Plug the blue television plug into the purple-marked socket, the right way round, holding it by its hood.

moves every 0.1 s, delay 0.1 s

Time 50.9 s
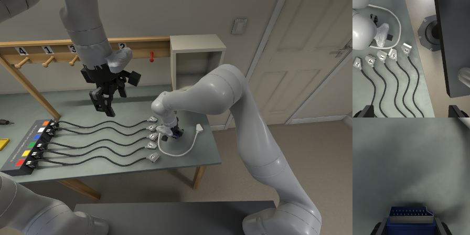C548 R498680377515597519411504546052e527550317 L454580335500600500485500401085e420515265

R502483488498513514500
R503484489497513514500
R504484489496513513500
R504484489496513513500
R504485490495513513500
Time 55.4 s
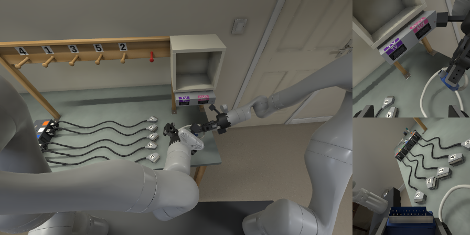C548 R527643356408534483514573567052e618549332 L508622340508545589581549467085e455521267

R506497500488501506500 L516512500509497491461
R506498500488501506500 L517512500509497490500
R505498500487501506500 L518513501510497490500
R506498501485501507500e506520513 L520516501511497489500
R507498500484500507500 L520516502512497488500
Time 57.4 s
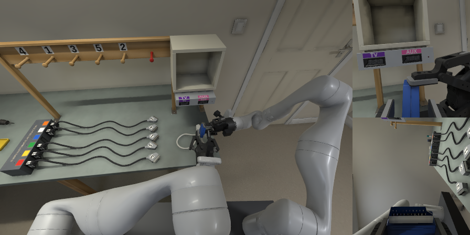C548 R535640356404492475490599506052e628576346 L533640352505493600599509496042e510570265

hold
hold
L500500500500500500460
L500500500500500500460
L500500500500500500460
hold
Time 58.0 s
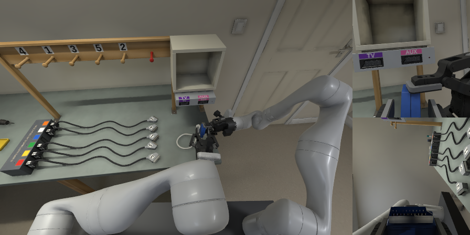C548 R535640356404492475490599506052e628576346 L533640355505493600599509495042e510569267

L500500500500500500460
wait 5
R500500500500500500518
hold
hold
hold
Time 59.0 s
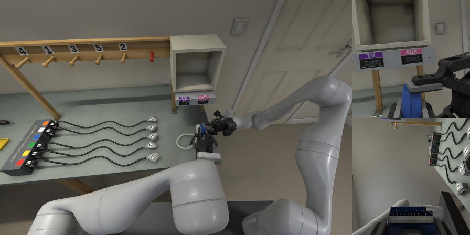C548 R535640356404492475490599506052e628576346 L533640355505493600599509496019e510569267

hold
hold
hold
hold
R506500502
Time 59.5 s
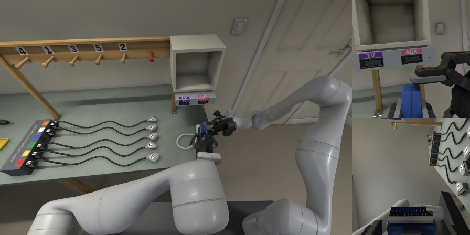C548 R535640356404492475490599506070e628576346 L533640355505493600599509496019e510569267

R517501504
R531503508499500500500 L499499501500500502500
R541504510499499501500 L496497502500499506500
R547503511 L493495504500498511500
R549502510 L491494505500498515500
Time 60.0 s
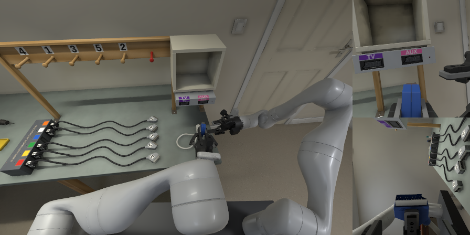C548 R544641359404492475490599505070e634578345 L533640355505494600599512496019e510569267

R543502507 L489493506500497517500
R534502504 L489492506500497517500
R520500503 L489492506499497516500
R508500501 L489493506499497517500
L489493507499498517500
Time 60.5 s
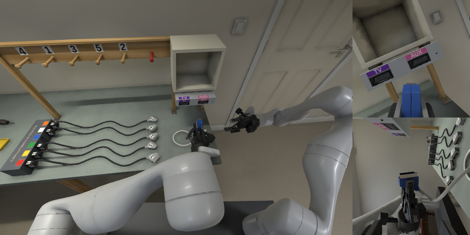C548 R567642363404492475490599506070e642583341 L528636358502495600592540501019e507564269

L490493507499498517500
L489493508499497517500e495493500
L490493508499497517500
L491493508499498517500
L490494510499498517500
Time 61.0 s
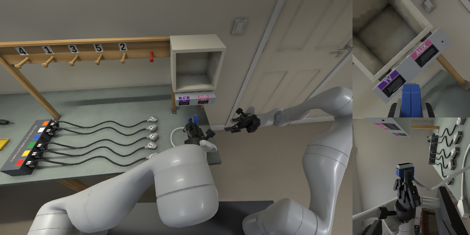C548 R568642363404491474489599505070e642583341 L521632362498497600571570504019e504559269

L490494510499498517500
L492495510498498517500
L493496511498498517500
L492496512499498517500
L493495512498498517500
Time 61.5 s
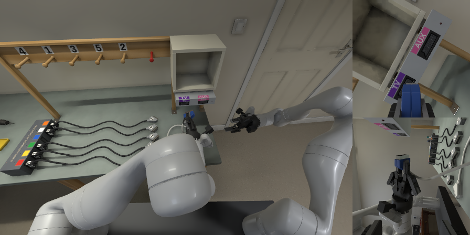C548 R568642363404491474489599505070e642583341 L516629368494498600544590504019e501556272

L494496512498498517500
L495497513498498517500
L496499514498498517500
L497499512498499515500
L498500509498499512500
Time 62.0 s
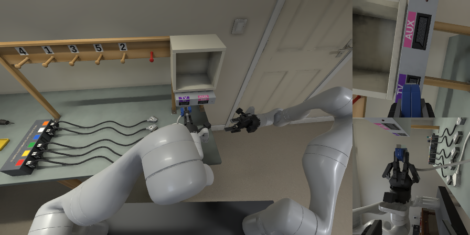C548 R568642363404491474489599505070e642583341 L513627375491499600512599502019e499555276

L499499506499499507500
hold
hold
hold
hold
L500500500500500501500
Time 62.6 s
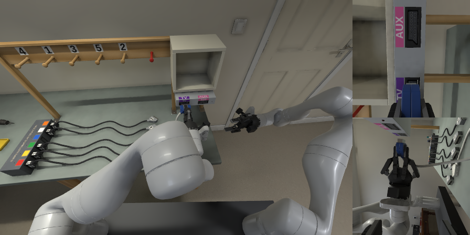C548 R568642363404491474489599505070e642583341 L513627378489500599501600500019e499555277

hold
L499501502
L499501504500499500500
L499501506
L500501506500499501500
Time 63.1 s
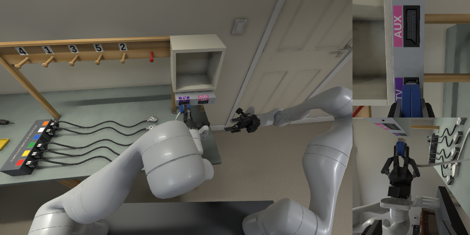C548 R568642363404491474489599505070e642583341 L512627379489500599500600500019e499555278

L499501505
L499500505500500500500
L499499506
L499499506
L499500507
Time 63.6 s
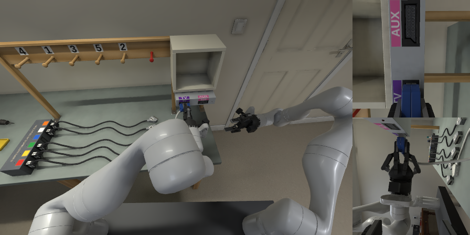C548 R568642363404491474489599505070e642583341 L512628382488500599499600500019e499556280

L499500508
L499500509
L499500511
L498500513
L498500515
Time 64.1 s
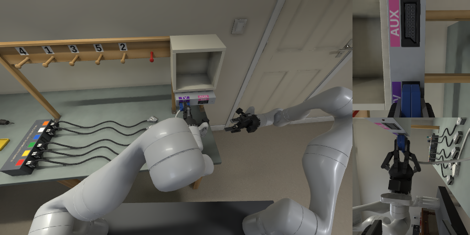C548 R568642363404491474489599505070e642583341 L512628383487500599499600500019e499556280

L498500514
L499500513
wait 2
L499500505
L500500498
L500500496
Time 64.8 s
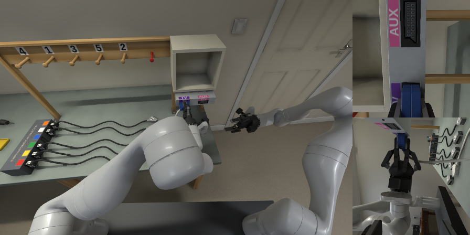C548 R568642363404491474489599505070e643583341 L512628384488500599499600500019e499556281

hold
hold
L500500500
hold
hold
hold
L500500500500500500523
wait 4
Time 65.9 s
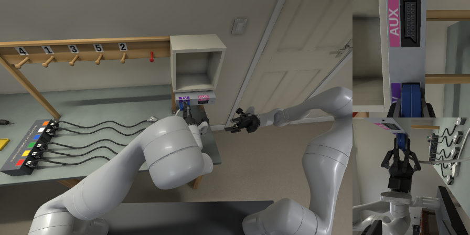C548 R568642363404491474489599505070e642583341 L512628384488500599499600500020e499556281

hold
L501500492
L503500473
L507500456
L506500452
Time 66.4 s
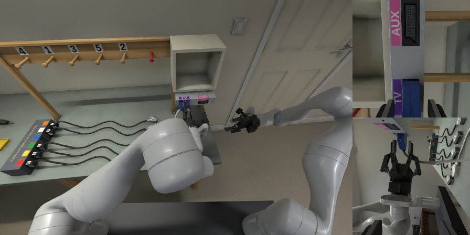C548 R568642363404491474489599505070e642583341 L512628379488500599499600500042e499555278

L503500462
L502501480
hold
hold
hold
